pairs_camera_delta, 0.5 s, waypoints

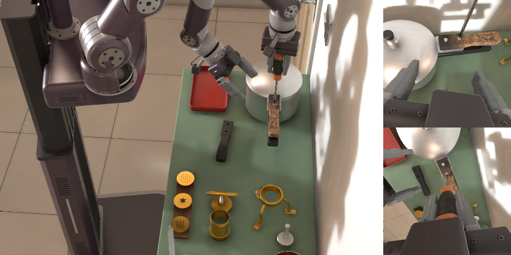R 237 -164 1756, 2 65 76, 96 20 -20, 30. L 162 -126 1887, 70 64 31, -39 71 -59, 94. Base. Camera 1534, -2 -65 -76

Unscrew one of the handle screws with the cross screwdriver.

R: position x=-1 y=-2 z=+2 rotation rx=+1.3 ry=+43.4 rz=+50.9 grip=-10 | L: position x=+0 y=+0 z=+0 | base forward=+0 left=+0 turn_left=+0.0
